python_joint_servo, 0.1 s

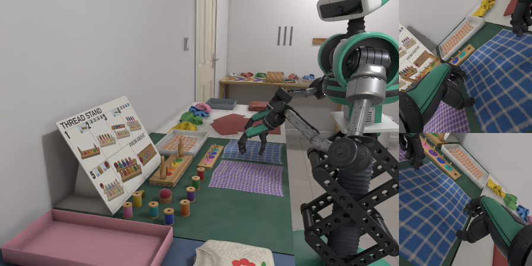R joints 10 55 -39 134 12 -68 55, 379 -151 38, 3 3 -100, 99 13 3, 52, tips 15 13 124, 21 80 125, 4 80 125, -13 81 121, -28 83 109. L joints 12 31 -45 128 -2 -79 47, 387 57 36, 4 -3 -100, -99 14 -4, 52, tips 15 -14 124, 21 -80 125, 4 -80 126, -13 -81 122, -28 -82 110. Torso joints 254. Base. Camera 331 1307 496, 21 -93 -30, -97 -22 1
right.servo_j([0.166, 0.960, -0.689, 2.346, 0.209, -1.179, 0.953])
right.gripper.move(0.052)
right.move_thumb(0.015, 0.013, 0.124)
right.move_index(0.021, 0.080, 0.125)
right.move_middle(0.004, 0.080, 0.125)
right.move_ring(-0.013, 0.081, 0.121)
right.move_little(-0.028, 0.083, 0.109)
left.servo_j([0.211, 0.537, -0.789, 2.230, -0.027, -1.377, 0.821])
left.gripper.move(0.052)
left.move_thumb(0.015, -0.014, 0.124)
left.move_index(0.021, -0.080, 0.125)
left.move_middle(0.004, -0.080, 0.126)
left.move_ring(-0.013, -0.081, 0.122)
left.move_little(-0.028, -0.082, 0.110)
torso.move(0.254)
base.move(0.000, 0.000, 0.000)

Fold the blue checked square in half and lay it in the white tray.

right.servo_j([0.164, 0.959, -0.691, 2.342, 0.205, -1.175, 0.953])
right.move_middle(0.004, 0.081, 0.125)
right.move_ring(-0.013, 0.081, 0.122)
right.move_little(-0.028, 0.082, 0.109)
left.servo_j([0.211, 0.536, -0.790, 2.226, -0.028, -1.372, 0.821])
